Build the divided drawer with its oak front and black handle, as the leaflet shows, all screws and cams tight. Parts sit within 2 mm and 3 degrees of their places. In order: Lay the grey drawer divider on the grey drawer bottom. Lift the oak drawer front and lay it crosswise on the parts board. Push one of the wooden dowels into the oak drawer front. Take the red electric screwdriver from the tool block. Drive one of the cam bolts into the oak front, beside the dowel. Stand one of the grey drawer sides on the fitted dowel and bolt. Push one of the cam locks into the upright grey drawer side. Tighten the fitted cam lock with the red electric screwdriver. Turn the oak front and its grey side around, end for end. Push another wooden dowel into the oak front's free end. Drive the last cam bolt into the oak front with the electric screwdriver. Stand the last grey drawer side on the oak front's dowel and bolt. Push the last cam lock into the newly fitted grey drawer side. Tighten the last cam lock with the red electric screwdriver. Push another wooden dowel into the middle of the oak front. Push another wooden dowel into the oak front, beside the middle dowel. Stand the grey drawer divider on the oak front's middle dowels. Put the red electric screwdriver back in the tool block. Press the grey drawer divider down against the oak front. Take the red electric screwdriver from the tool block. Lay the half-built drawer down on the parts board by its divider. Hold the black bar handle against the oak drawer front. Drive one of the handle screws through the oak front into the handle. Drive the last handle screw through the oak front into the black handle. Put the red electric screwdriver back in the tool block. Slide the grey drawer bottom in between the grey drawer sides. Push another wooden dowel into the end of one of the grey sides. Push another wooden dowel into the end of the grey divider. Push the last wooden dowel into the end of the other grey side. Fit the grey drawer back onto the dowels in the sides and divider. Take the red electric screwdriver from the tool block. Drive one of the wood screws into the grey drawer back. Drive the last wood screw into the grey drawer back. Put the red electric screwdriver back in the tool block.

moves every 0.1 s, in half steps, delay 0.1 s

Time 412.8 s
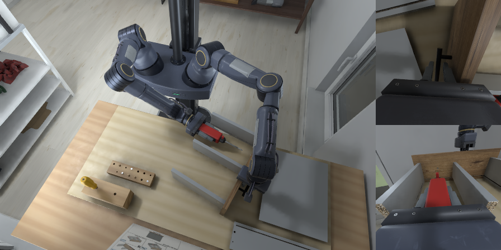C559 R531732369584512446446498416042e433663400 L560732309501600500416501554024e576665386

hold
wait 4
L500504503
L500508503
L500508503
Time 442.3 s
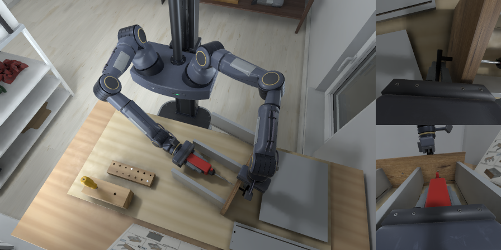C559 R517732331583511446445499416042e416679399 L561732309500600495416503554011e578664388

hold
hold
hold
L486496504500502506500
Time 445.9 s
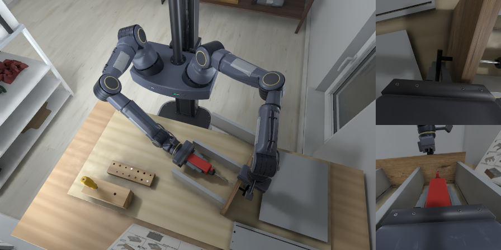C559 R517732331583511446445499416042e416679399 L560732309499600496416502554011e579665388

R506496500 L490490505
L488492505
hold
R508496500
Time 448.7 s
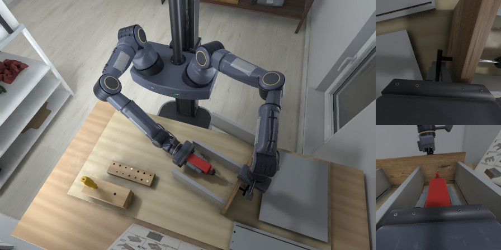C559 R517732331583511446445499416042e416679399 L560731309499600496416502554011e579665388

L500498506
hold
hold
hold
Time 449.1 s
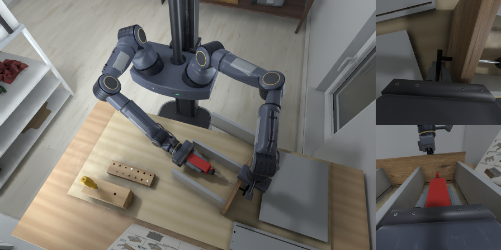C559 R517732331583511446445499416042e415678399 L560731309499600496416502554011e579664388

L499502504
L497504503
L497506503
hold
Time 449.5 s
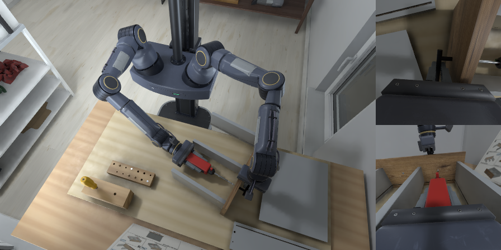C559 R517732331583512446445499416042e415678399 L560732309500600496416502554011e578665388

hold
L497508503500500500500
L497510503
hold
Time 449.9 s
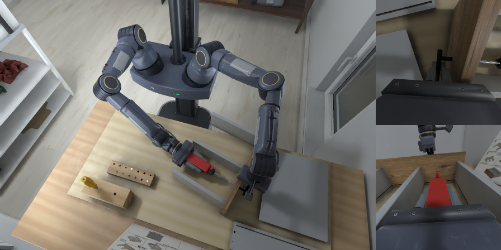C559 R517732331583511446445499416042e415679399 L560732309500600496416502554011e578665388

hold
hold
hold
R501496501
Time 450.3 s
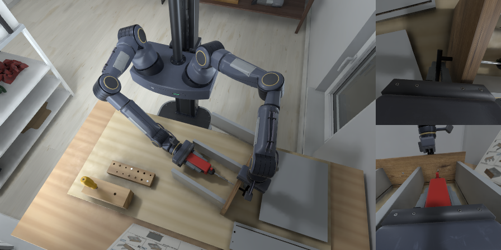C559 R517732331583511446445499416042e415679399 L560732309500600496416502554011e578665387

R503496500
R503496500
R503496500
hold
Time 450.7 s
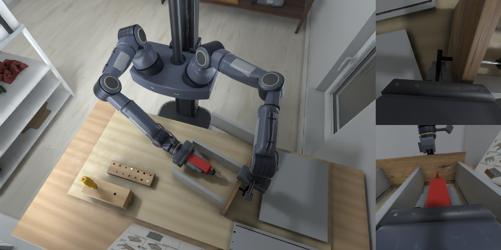C559 R517732331583511446445499416042e416679399 L561733309500600496416502554011e578665387

hold
L493502505
R504498501 L490502505
R506498500 L489502506
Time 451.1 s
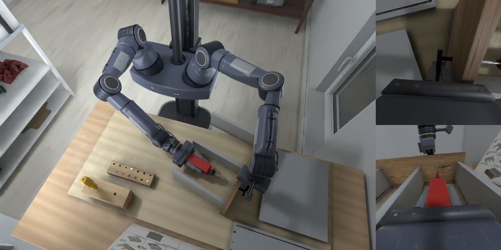C559 R517732331583511446445499416042e416679399 L561733309501600496416503554011e578665387

L486502506499500504500
R507496501
hold
R508496500
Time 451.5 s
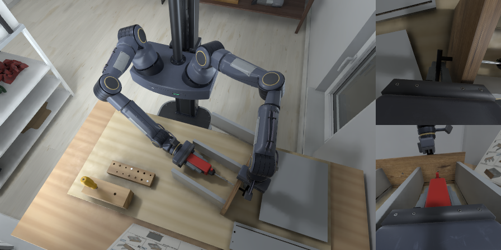C559 R517732331583511445445499416042e416679399 L561733309500600495416503554011e578665388

hold
hold
hold
hold
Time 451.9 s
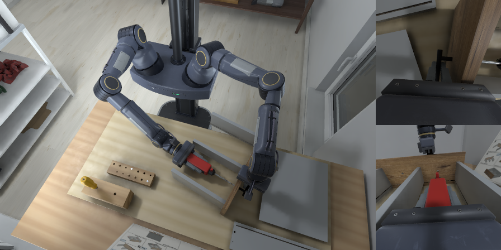C559 R517732331583511445445499416042e416679399 L561733309500600495416503554011e579665388

L486500506502502504500
hold
hold
hold
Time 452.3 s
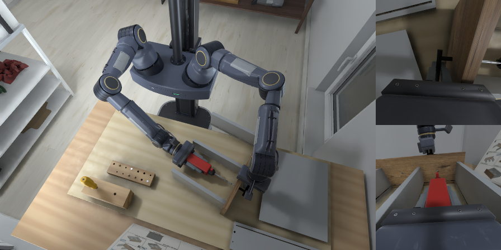C559 R517732331583511446445499416042e416679399 L561733309500600495416503554011e579665388

L486500506502502504500
hold
hold
hold
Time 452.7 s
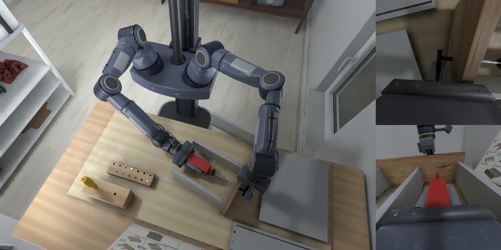C559 R517732331583511446445499416042e416679399 L561733309500600495416503554011e579665388

hold
hold
L485498505502502504500
hold
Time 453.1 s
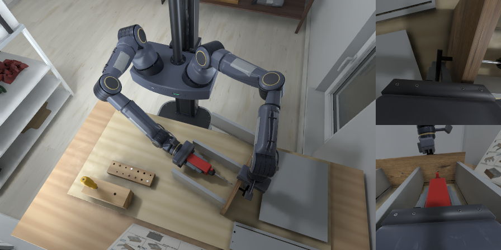C559 R517732331583511445445499416042e416679399 L561733309500600495416502554011e579665388

hold
hold
hold
hold
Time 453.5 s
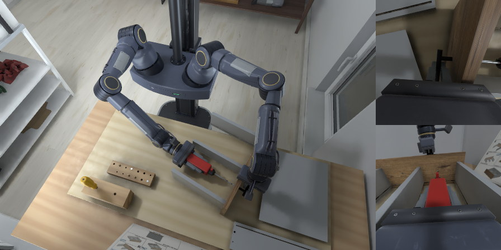C559 R517732331583511445445499416042e416679399 L561733309499600495416502554011e579665388

hold
hold
hold
R506496502 L488498505
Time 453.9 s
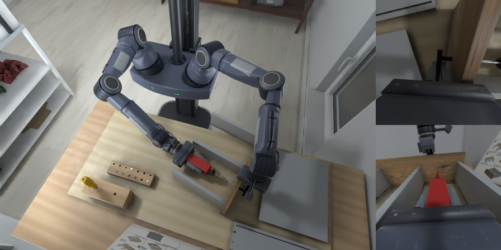C559 R517732331583511445445499416042e416679399 L561733309499600495416502554011e579665388

R502496504 L492498506501500501500
R499496504 L496498504
R498496506 L499498504
hold
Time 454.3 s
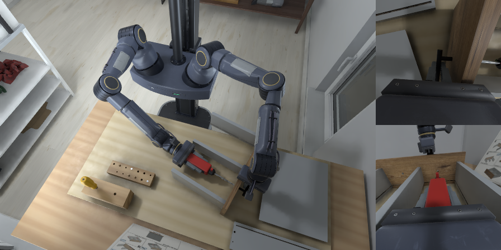C559 R517732331583511446445499416042e416679399 L560733309499600495416501554011e579665388

R496498504
L499498504
hold
hold
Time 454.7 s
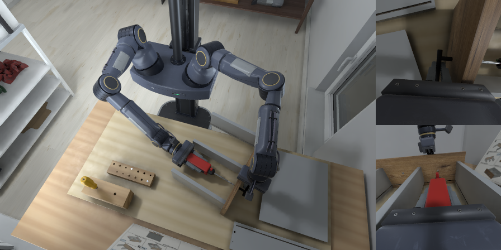C559 R517732331583511446445499416042e415679399 L560733309499600496416501554011e579665388

L499494504
L497490503
hold
hold
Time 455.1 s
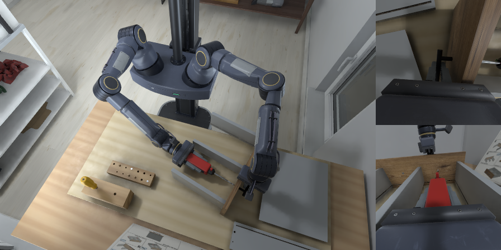C559 R517732331583511446445499416042e415679399 L560733309498600496416501554011e579665388

hold
hold
L496488504
L495484503
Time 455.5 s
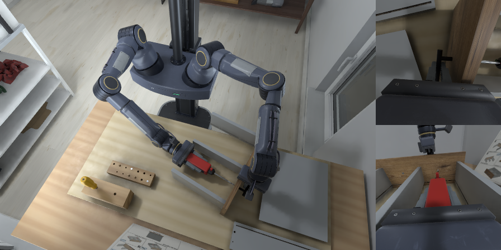C559 R517732331583511446445499416042e415679399 L560732309498600495416501554011e579665388

hold
hold
hold
hold
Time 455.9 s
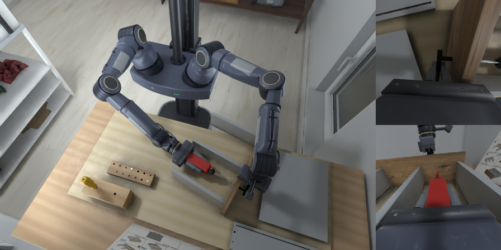C559 R517732331583511446445499416042e415679399 L560732309499600496416501554011e579664388

R501498501
hold
R504496501
R506496500
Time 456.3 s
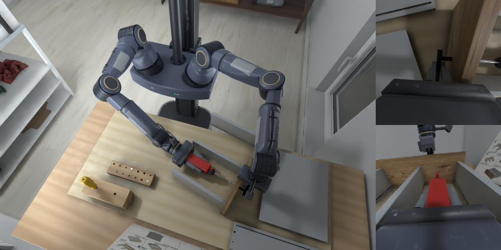C559 R517732331583511446445499416042e415679399 L560731309499600496416501554011e579664388

hold
hold
hold
hold
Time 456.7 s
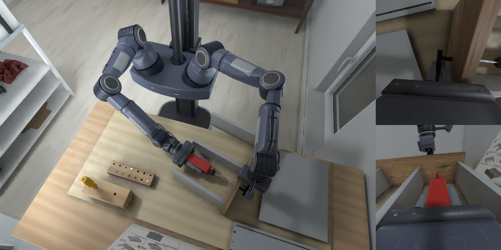C559 R517732331583511446445499416042e416679399 L560731309499600496416501554011e578664388

R504496501 L493492505
L490492505
R507496501 L489492506
L486492506500502500500
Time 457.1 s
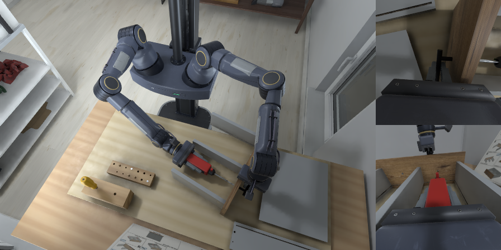C559 R517732331583511445445499416042e416679399 L560731309499600495416502554011e579664388

hold
L486494506
R508496500501500501500 L486494506501500501500e497510495
hold
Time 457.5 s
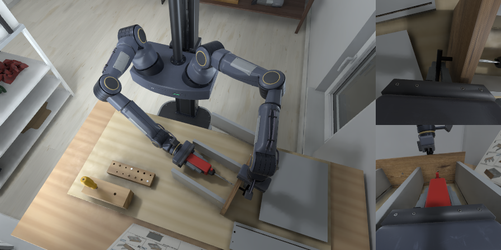C559 R517732331583511445445499416042e416679399 L560731309500600495416503554011e579664388

hold
hold
hold
hold
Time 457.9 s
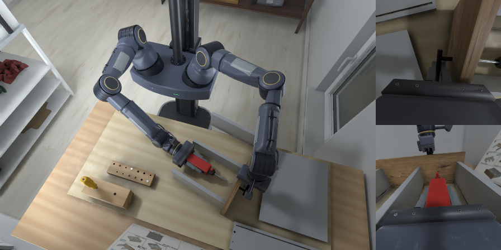C559 R517732331583511445445499416042e415679399 L560731309501600495416503554011e579664388

hold
L486496506502502504500
hold
hold
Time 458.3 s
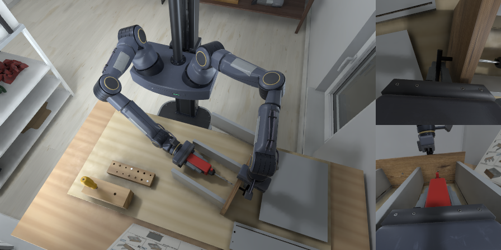C559 R517732331583511445445499416042e416679399 L560731309500600495416503554011e579665388

L486494506502502504500
hold
hold
hold
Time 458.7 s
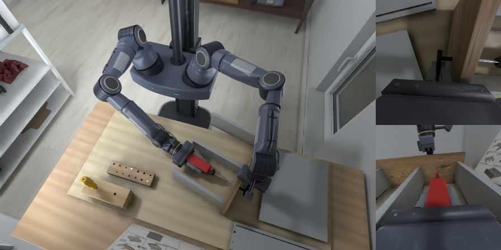C559 R517732331583511445445499416042e416679399 L560731309500600495416502554011e579665388

hold
hold
hold
L485498508
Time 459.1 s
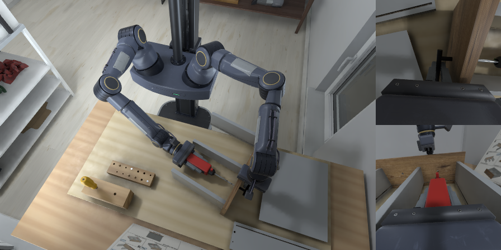C559 R517732331583511445445499416042e416679399 L560731309499600495416502554011e579665388

hold
hold
hold
hold
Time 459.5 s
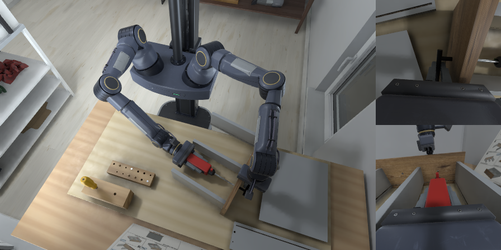C559 R517732331583511445445499416042e416679399 L560731309500600495416503554011e579665388

hold
hold
R506496502 L489498506
R502496504 L492498506501500501500
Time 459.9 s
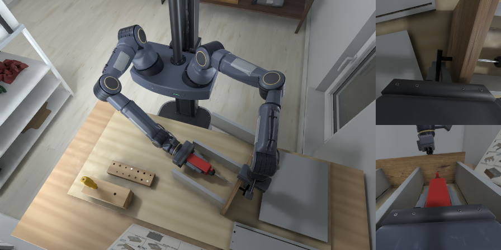C559 R517732331583511445445499416042e416679399 L560731309500600495416503554011e579665388

R500496506 L496498504
R496496507 L499496504500500500500
hold
hold
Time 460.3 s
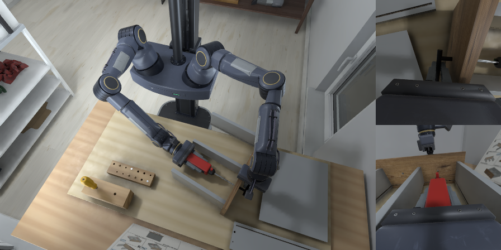C559 R517732331583511445445499416042e415679399 L560731309500600495416502554011e579664388

hold
L499504504
L499510504
hold
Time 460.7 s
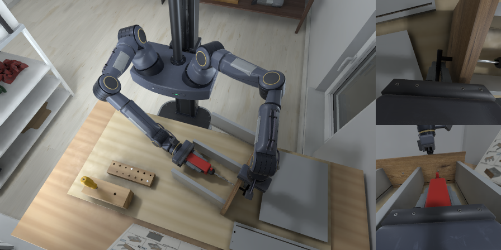C559 R517732331583512445445499416042e415679399 L560731309500600495416502554011e579664388

L499510504
hold
hold
hold
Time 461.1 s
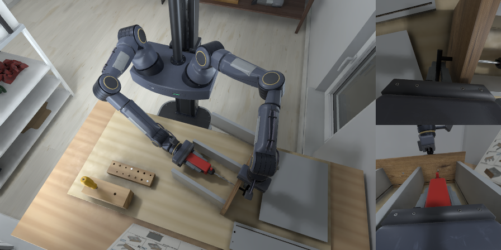C559 R517732331583512446445499416042e415679399 L560731309500600495416503554011e579665388

L497512503
L497516503
hold
hold
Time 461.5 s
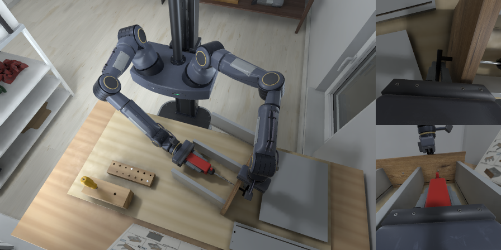C559 R517732331583512445445499416042e415679399 L560733309500600495416503554011e578665388

hold
hold
L497506503
hold
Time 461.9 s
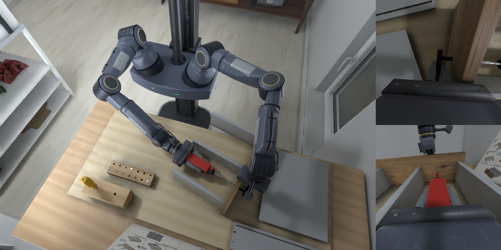C559 R517732331583512446445499416042e415679399 L560733309500600495416503554011e579665388

R501496501
R503496500
R504498501
R503498500
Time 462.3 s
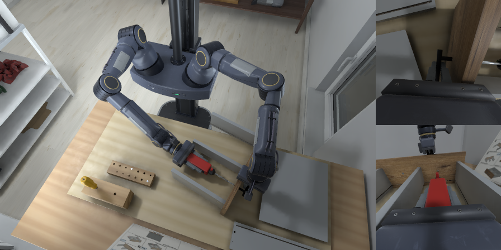C559 R517732331583512446445499416042e416679399 L560733309500600495416503554011e578666388

hold
hold
hold
R501496501 L495502503
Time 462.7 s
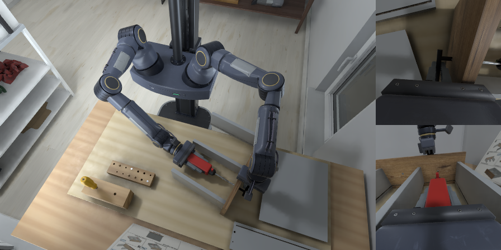C559 R518732331583511445445499416042e416679399 L560733309500600495416503554011e578666388

R503496500 L493500505
R504498501 L490500505
R501498501 L489500506
R501498501
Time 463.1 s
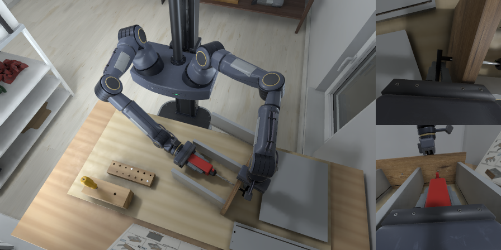C559 R519732330583511445445499416042e417679398 L560733309500600495416503554011e579665388

hold
hold
R504498501 L488498508
R508498500 L485498508502500504500
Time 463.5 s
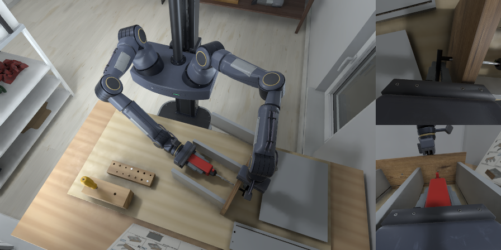C559 R519732330583511445445499416042e417679398 L560733309501600495416503554011e579665388

R511496497
R515496495 L482496508
hold
hold
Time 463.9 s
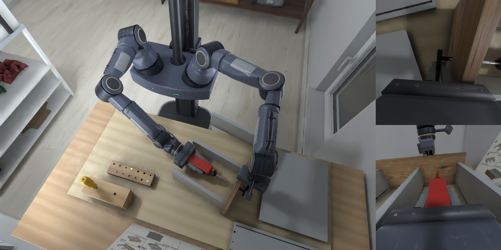C559 R519732329583510446445499416042e417680398 L561733309501600494416504554011e579665388

hold
hold
L479496508502502507500
L478494510
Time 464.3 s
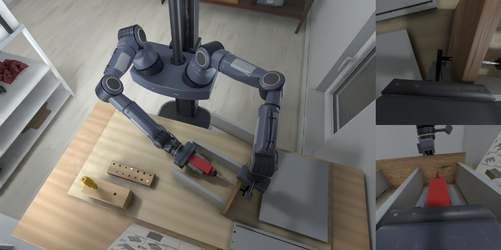C559 R519732329583511445445499416042e417680398 L561733309501600494416504554011e579665388

R515496498 L478494510502504507500
L478494510505504507500
hold
hold
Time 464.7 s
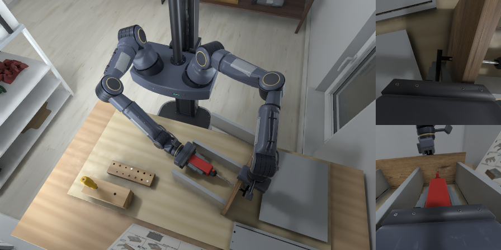C559 R519732329583510445445499416042e417680398 L561733309499600495416502554011e579665388

hold
hold
L476492508
hold
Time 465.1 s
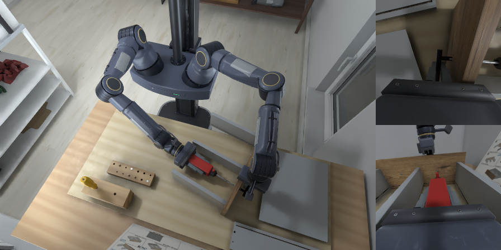C559 R519732329583511445445499416042e417680398 L561733309499600495416502554011e579666388

R515494498 L475492510
L475490510
hold
hold
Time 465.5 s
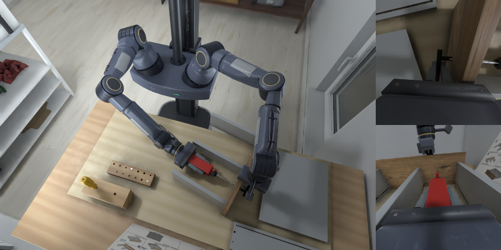C559 R519732329583511445445499416042e418680398 L561733309500600495416502554011e579665388

hold
hold
R511496499 L478492507
R510496501 L479492505
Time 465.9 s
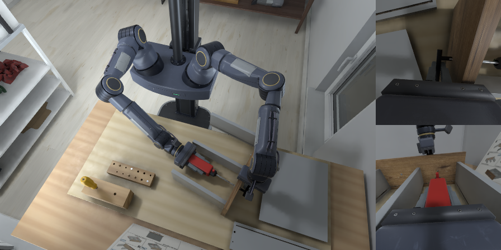C559 R519732329583511445445499416042e418680398 L561733309499600495416502553011e579665388

R506496502500500500500 L483492504
R503496503 L487492502
R500496506 L492492500
R499494507 L494490498
